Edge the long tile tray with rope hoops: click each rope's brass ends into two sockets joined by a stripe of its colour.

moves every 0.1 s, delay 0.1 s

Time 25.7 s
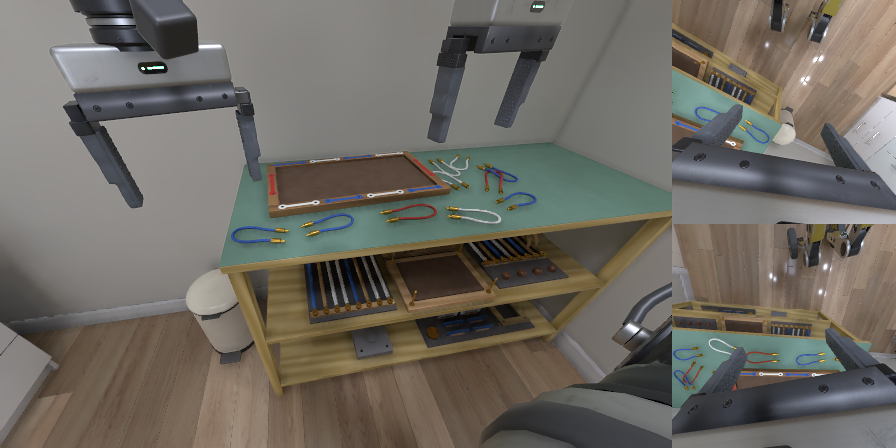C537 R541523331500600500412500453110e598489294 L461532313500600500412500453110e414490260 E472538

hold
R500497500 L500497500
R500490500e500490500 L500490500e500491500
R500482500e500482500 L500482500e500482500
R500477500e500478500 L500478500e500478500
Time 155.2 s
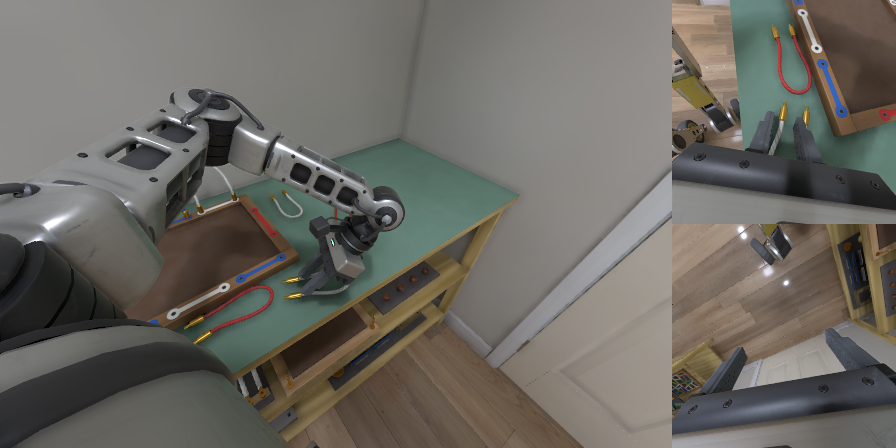C541 R595561242500600500465500594110e592477176 L480605325435574484477500597028e451532340 E535541

L495513499
L498508499
hold
hold
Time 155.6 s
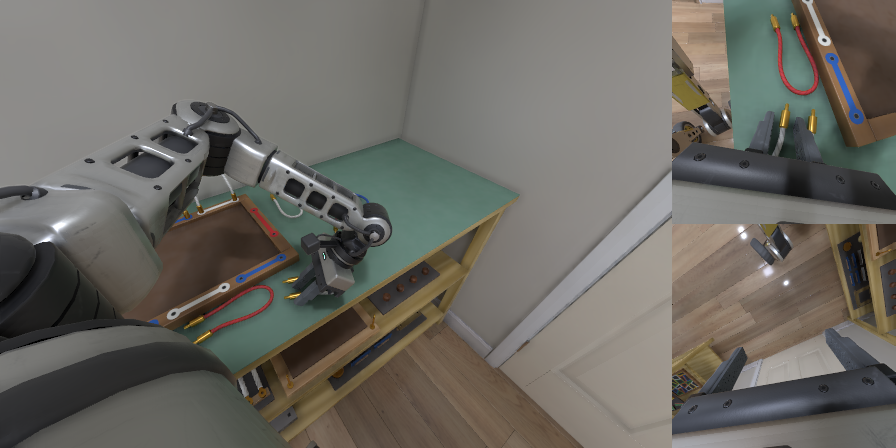C541 R595561242500600500465500594110e592477176 L478610325435574484477500597028e451534339 E535541

hold
L500500500500500500472
hold
hold
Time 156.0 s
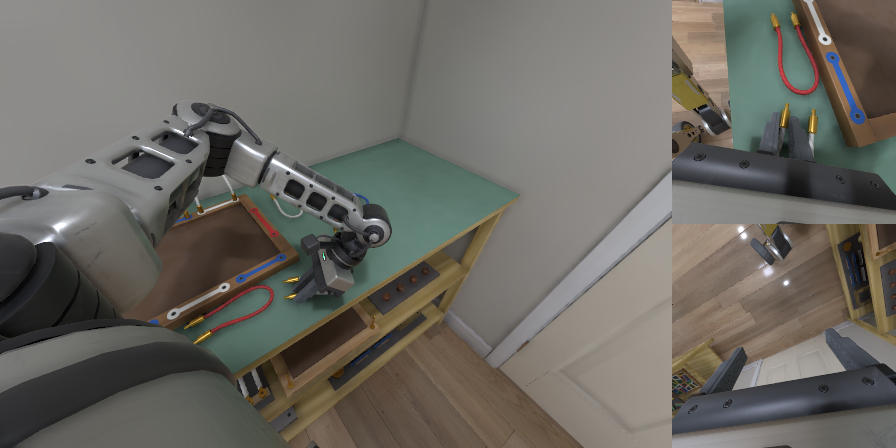C541 R595561242500600500465500594110e592477176 L478610325435574484477500597011e451534339 E535541

hold
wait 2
L500497500
L500494500
L500489500
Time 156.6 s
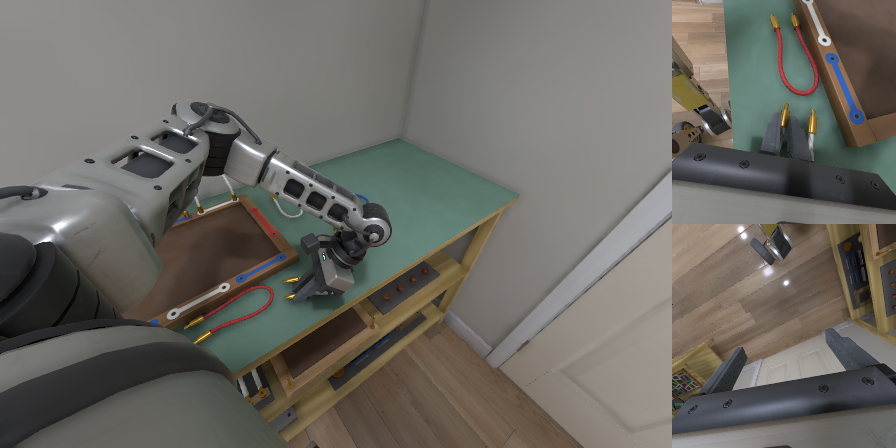C541 R595561242500600500465500594110e592477176 L478609324435574484477500597010e451533339 E535541

L500483500500500499500
L500476500501499497500
L500470500502499495500
L500464500503498493500e479477497
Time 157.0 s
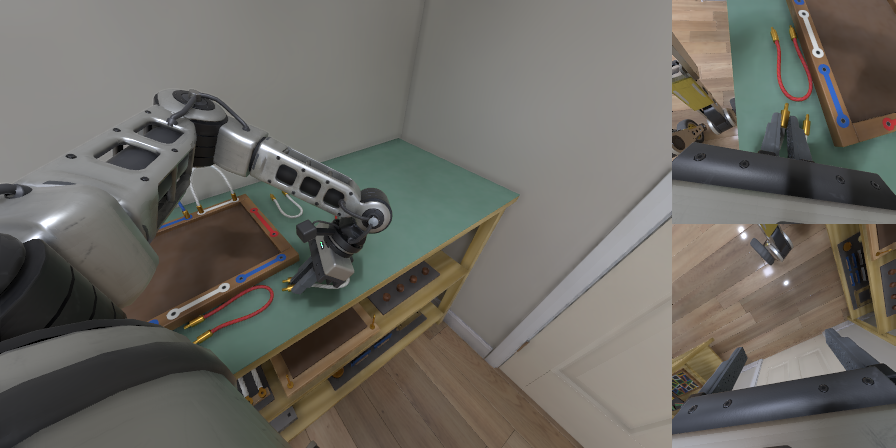C541 R595561242500600500465500594110e592477176 L478599325439577485476499597010e446528339 E535541

L500458500504498491500
L500454500505497489500
L500453500505496487500
L500453502506495486500
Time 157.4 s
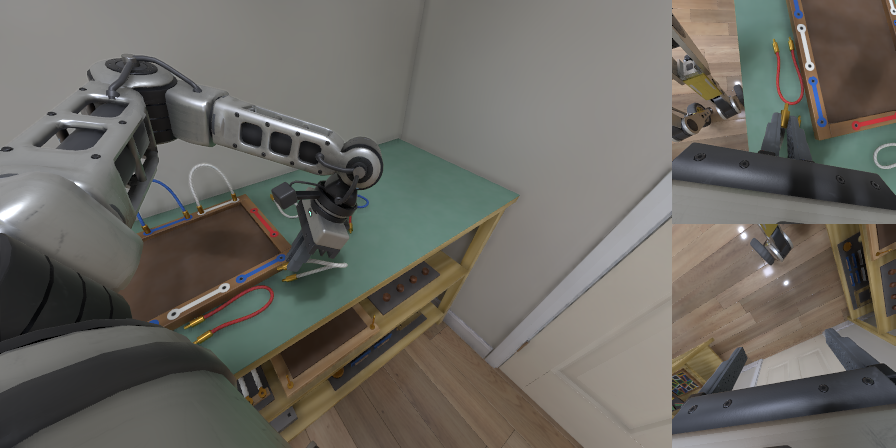C541 R595561242500600500465500594110e592477176 L478580325453588489471497596010e433519336 E535541

L499454504507495486500
L498459508507494486500
L497465513508492488500
L497472518509491490500
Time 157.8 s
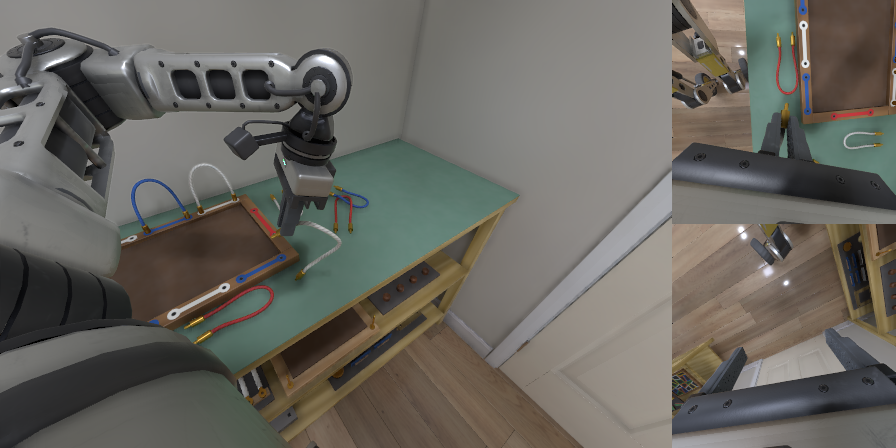C541 R595561242500600500465500594110e592477176 L477562328473596496461493592010e420515330 E535541

L497478523510490491500
L496484529511489493500
L494489533512488494500e488499492
L494492534512487495500
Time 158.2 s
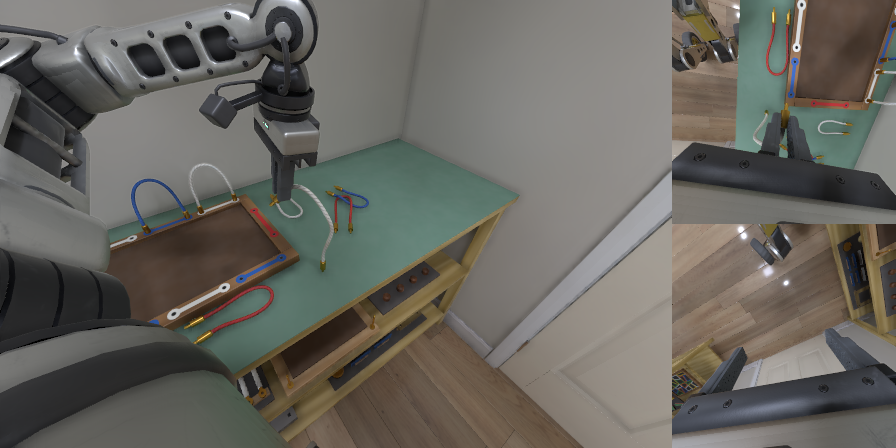C541 R595561242500600500465500594110e592477176 L475554340484598508446484583010e414515326 E535541

L495494532511486495500
L496496527509485495500
L496497523508484495500
L497497517507484495500
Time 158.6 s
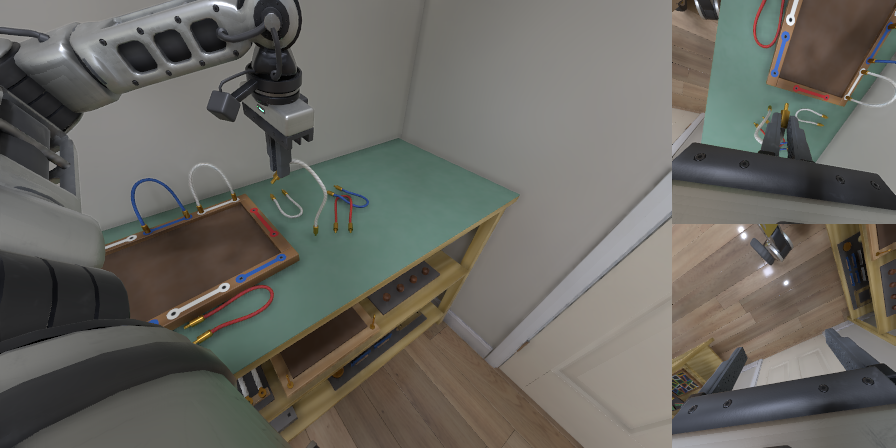C541 R595561242500600500465500594110e592477176 L473552352488598518428479566010e412516325 E535541

L498497512506484495500
L499498507504483495500
L500500504503481495500
L500500501503476495500
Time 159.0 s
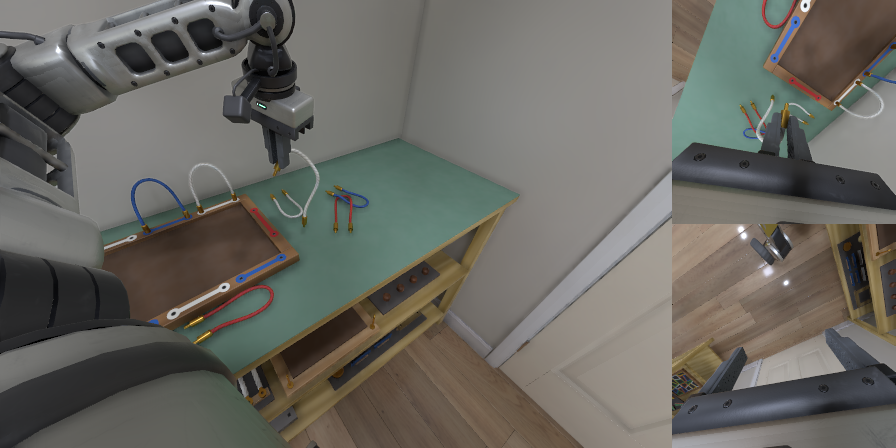C541 R595561242500600500465500594110e592477176 L473551355490597522412481543010e411516325 E535541

L500500500504470493500
L500500500504461491500
L500500500505455490500e499497499
L500500500505458490500
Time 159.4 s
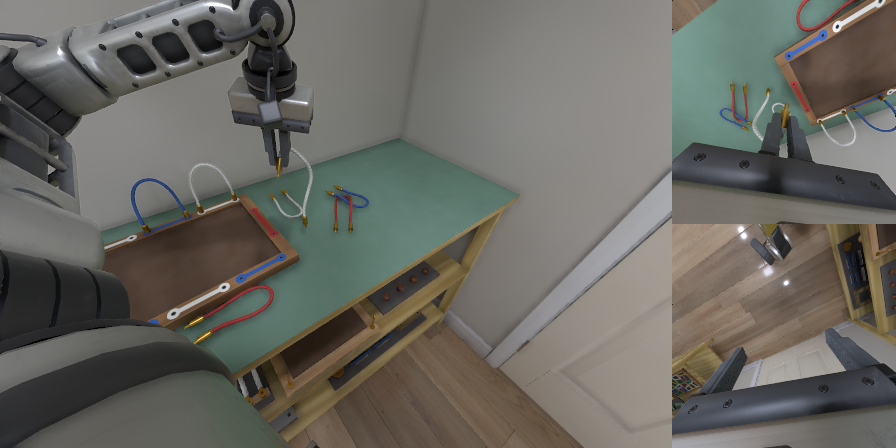C541 R595561242500600500465500594110e592477176 L473551356489597523401492489010e411516324 E535541

L500500499504467492500
L500500500502481495500
L500500500500493498500
hold
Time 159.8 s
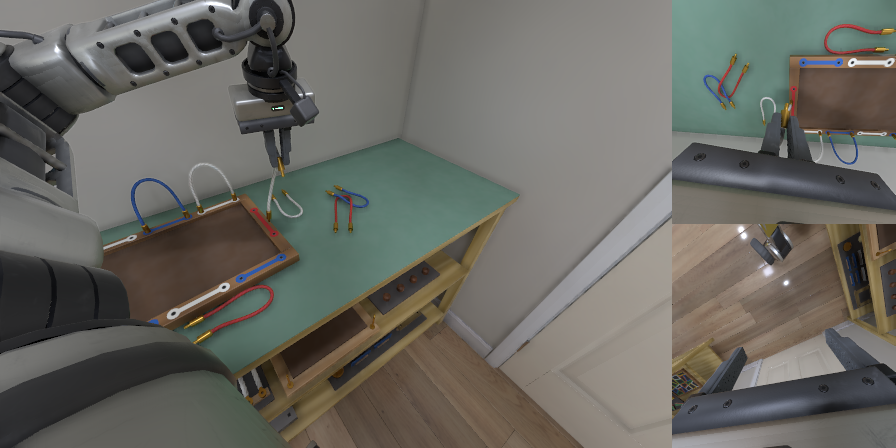C541 R595561242500600500465500594110e592477176 L473551356490597523409501458010e411516324 E535541

hold
hold
B500500506
B500500518
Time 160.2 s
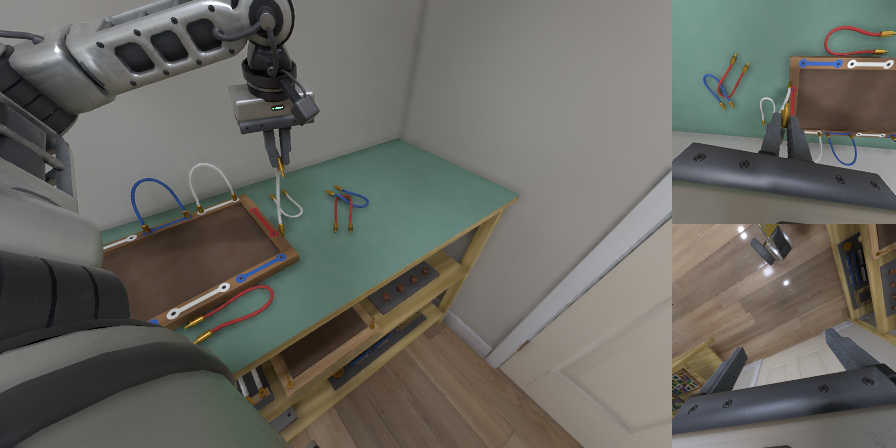C541 R595561242500600500465500594110e592477176 L473551355490597522409500458010e411516324 E535541

B500500533
R499500501 L499500500 B500500547
B500500558
R500500501 L499500500 B500500566
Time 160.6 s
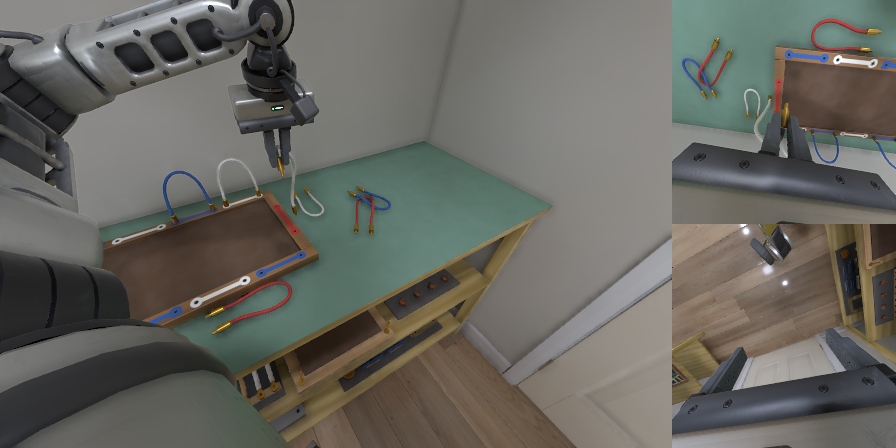C541 R595561242500600500465500594110e592477176 L473551355490597522409500458010e411516324 E535541

L499500500500499500500 B500500571
B500500573
B500500571
B500500566
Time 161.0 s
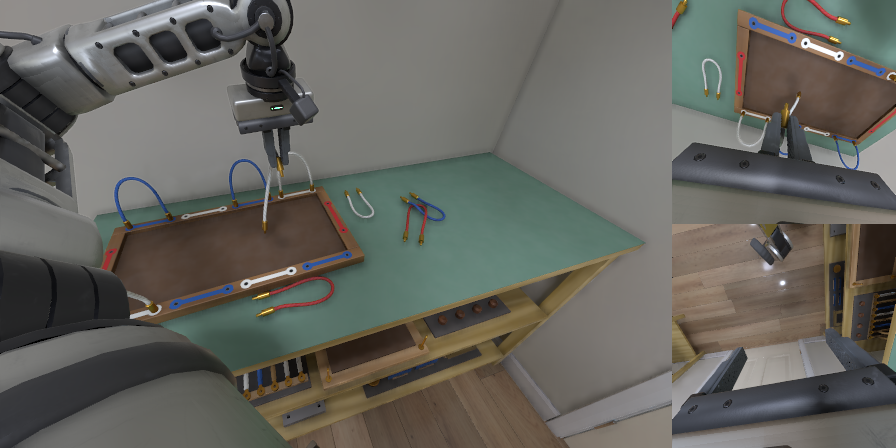C541 R595561242500600500465500594110e592477176 L472551355490597522410501457010e411516324 E535541

B500500558
B500500548
B500500535
R500500499 L501500500 B500500520
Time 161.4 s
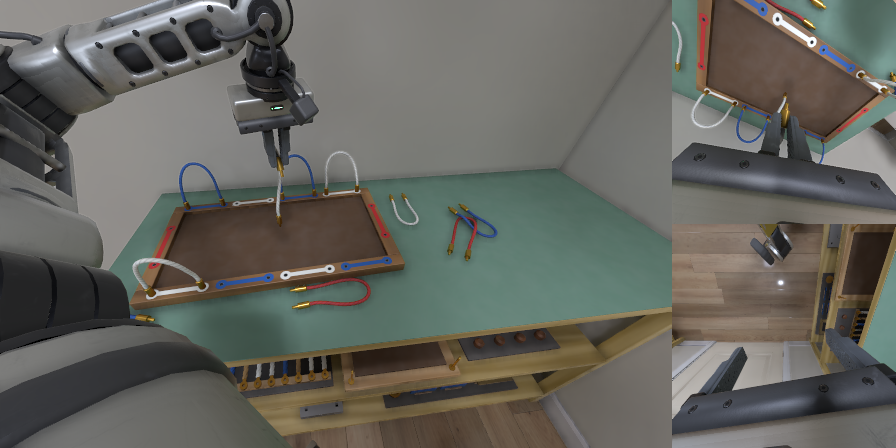C541 R595561242500600500465500594110e592477176 L472551355490597522410501457010e411516324 E535541

hold
L502499500500501501500
hold
L500500500
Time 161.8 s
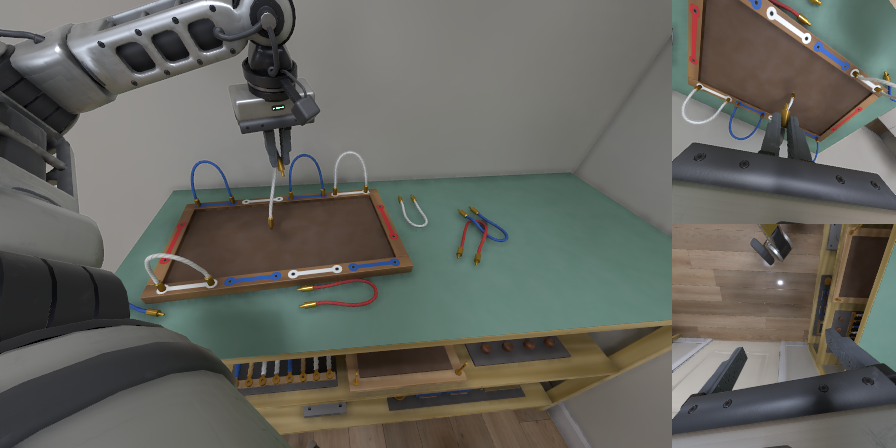C541 R595561242500600500465500594110e592477176 L473551355489597522409500458010e411516325 E535541

hold
hold
hold
hold
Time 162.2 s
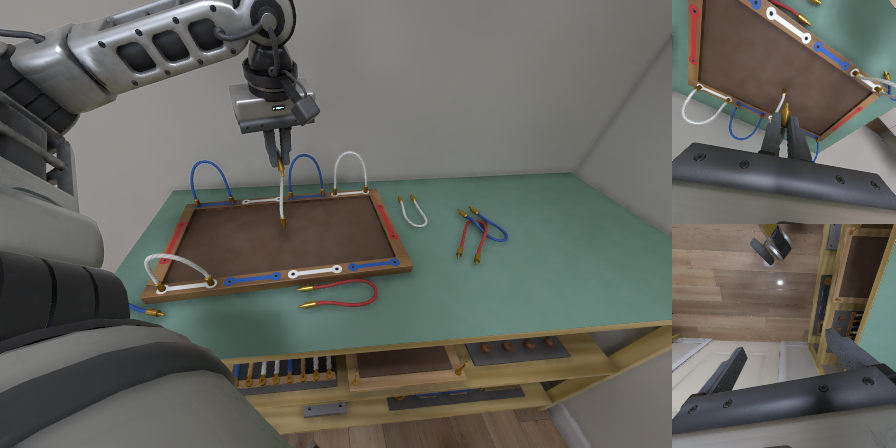C541 R595561242500600500465500594110e592477176 L473551355489597522409500458010e411516325 E535541

L500503500501500500500
L499506501502500501500
L498512502503500502500
L498517502505500502500
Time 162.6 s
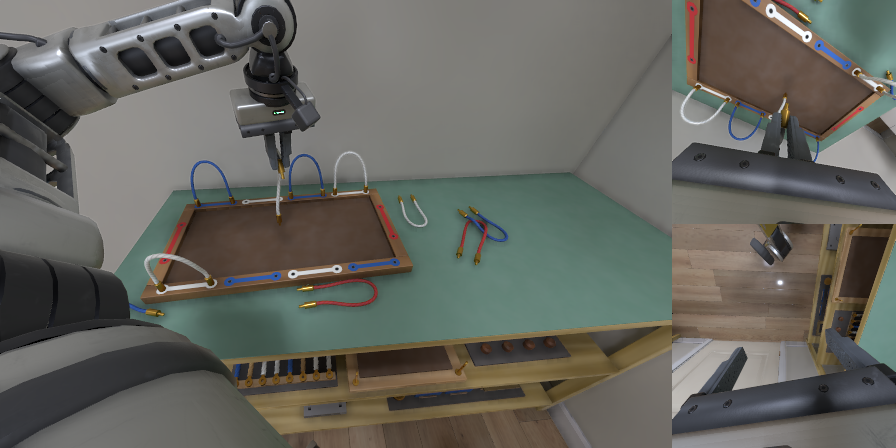C541 R595561242500600500465500594110e592477176 L472554356488596525409499458010e411517324 E535541

L497524502507499503500
L496528503509499504500
L496532506510500505500
L495534510511500505500
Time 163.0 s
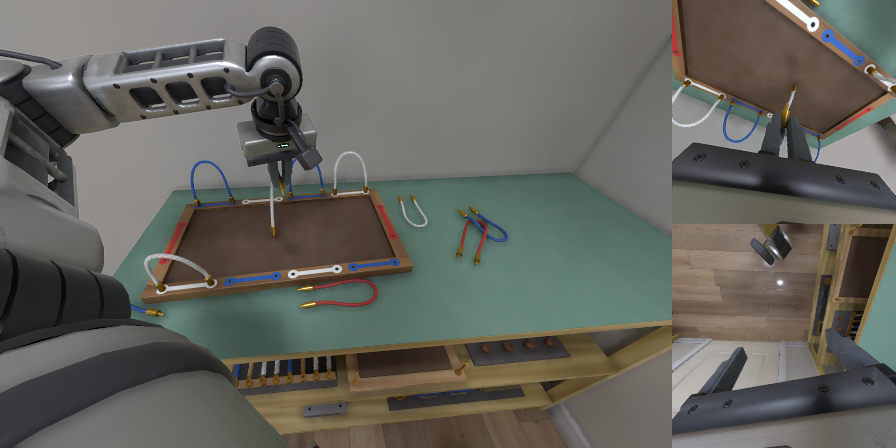C541 R595561242500600500465500594110e592477176 L471566358482591536410499457010e410520324 E535541

L493532515511499504500
L492528520510499504500
L491524526509500505500
L490521532509500505500
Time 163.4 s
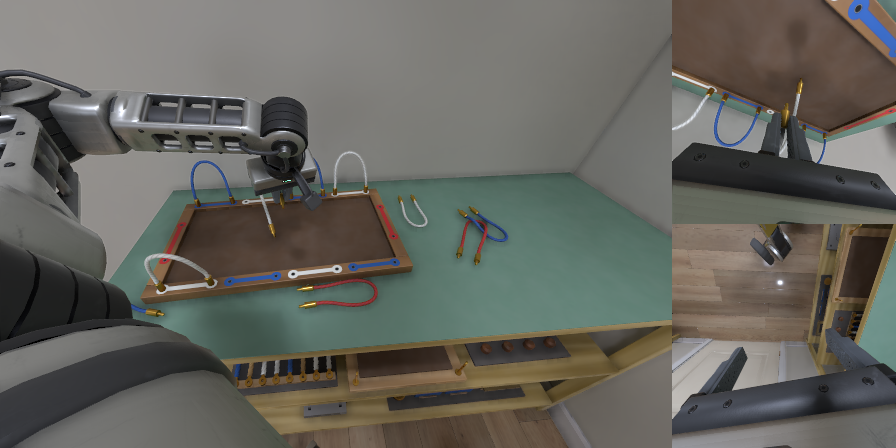C541 R595561242500600500465500594110e592477176 L468578366476584549410500456010e411524325 E535541

L489518538509500504500
L488516542509500504500e505502504
L488514542509501504500e508499505
L489513541508501503500e507502505
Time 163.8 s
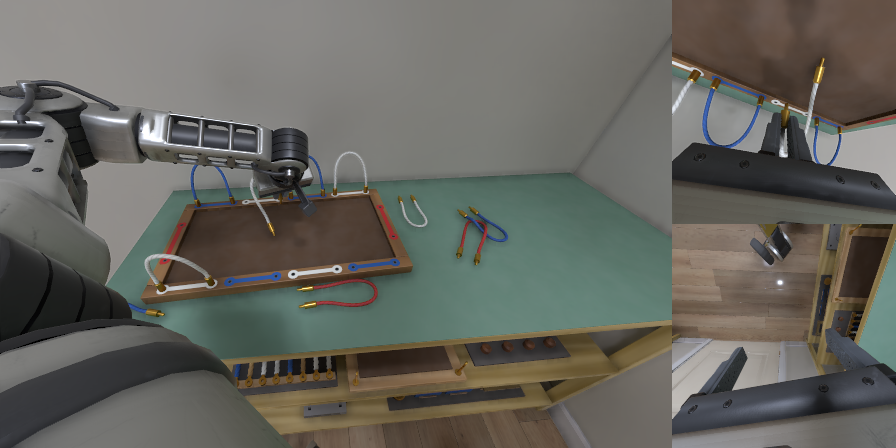C541 R595561242500600500465500594110e592477176 L463585381471576558410499456010e412526327 E535541

L490513537507500503500e509504506
L490514532506500502500
L491513526505500502500
L493512520
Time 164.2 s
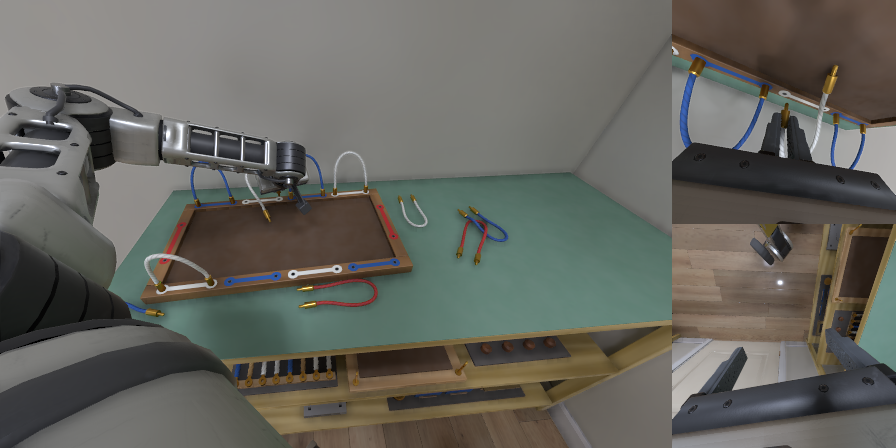C541 R595561242500600500465500594110e592477176 L458592397468568566410500457010e417527329 E535541

L496509514501500500500
L497507509501500500500
L498505505
L499503502
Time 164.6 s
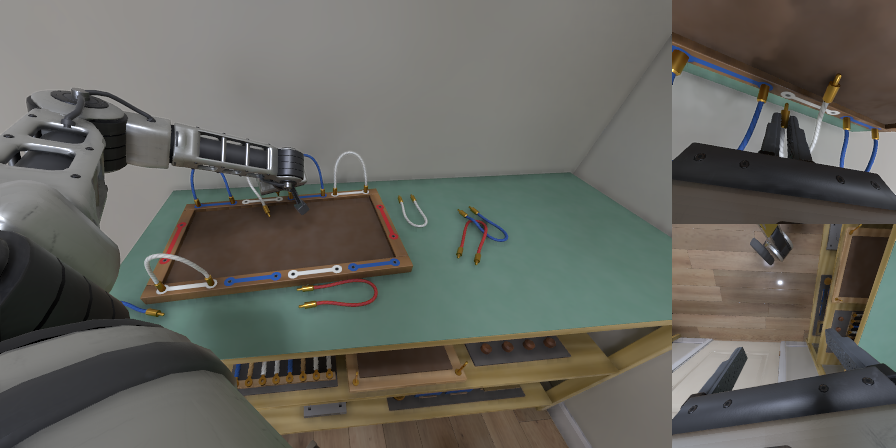C541 R595561242500600500465500594110e592477176 L457595402468567567410500456010e419528331 E535541

L499501501
hold
hold
hold
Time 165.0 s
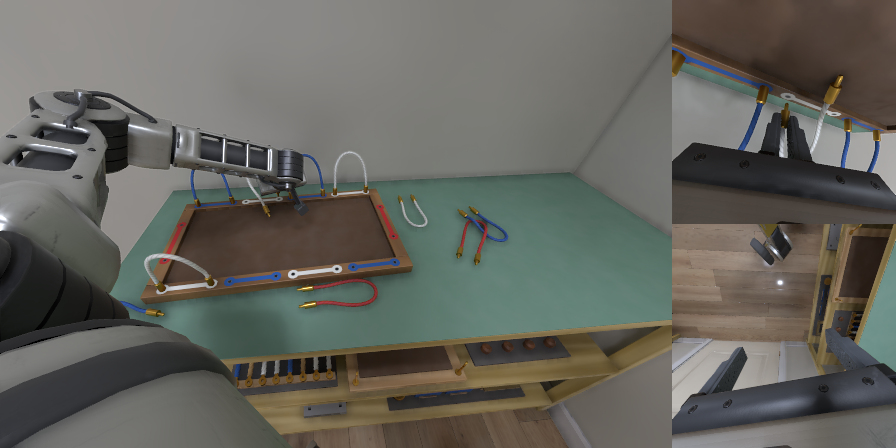C541 R595561242500600500465500594110e592477176 L456596402468567567410500457010e419528331 E535541

L500504500
L500508500
L500510500
L501509500
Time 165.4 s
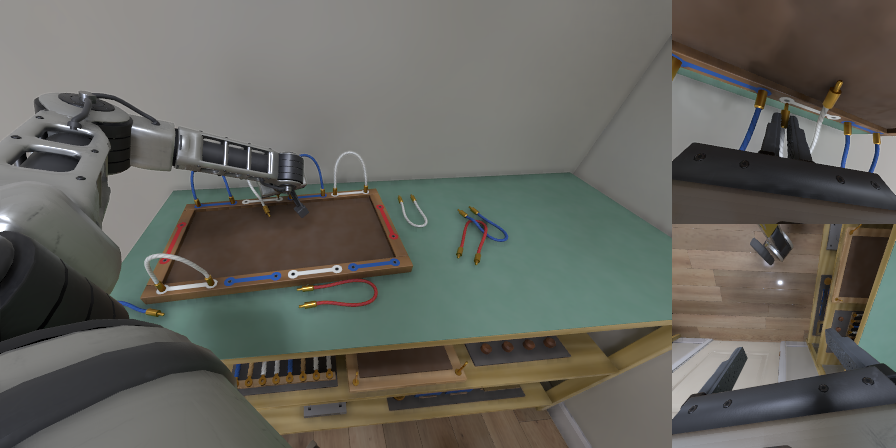C541 R595561242500600500465500594110e592477176 L456598402468567567410500456010e420529331 E535541

L500509499499500500500
L500509499
L499508499
hold
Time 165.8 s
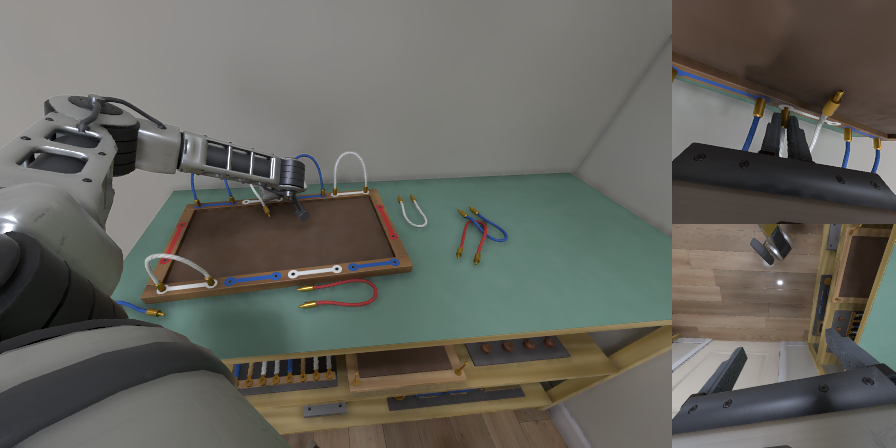C541 R595561242500600500465500594110e592477176 L456600403467566567410500456010e421530332 E535541

hold
L498512497496500499500
L497517496495500499500
L497517496495500499500
hold
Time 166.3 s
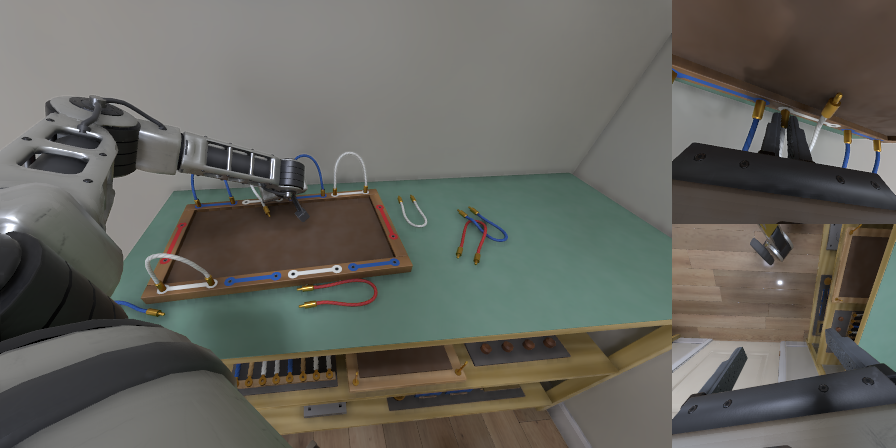C541 R595561242500600500465500594110e592477177 L456602403468567567410500457011e420530332 E535541

hold
hold
L499506498498500500500
L500500500501500501500
